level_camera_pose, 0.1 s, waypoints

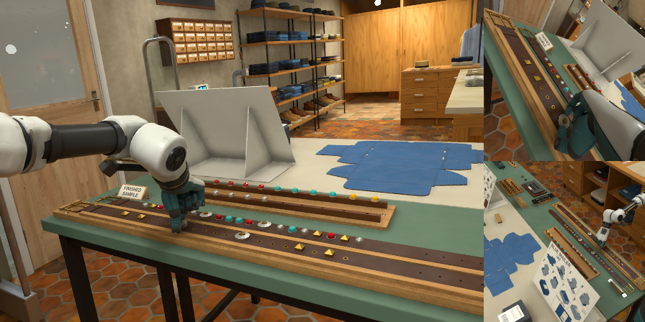R -157 322 700, 0 100 5, 4 -5 100, 12, tips 17 27 107, 17 65 108, 7 43 65, -10 40 58, -21 40 52. Base. Camera 343, -3 27 96, 100 10 0
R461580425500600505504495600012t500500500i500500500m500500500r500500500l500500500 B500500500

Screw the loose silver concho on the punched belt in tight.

R461581425502600504540495592000t500505498i501494498m500501498l500500499 B500499500
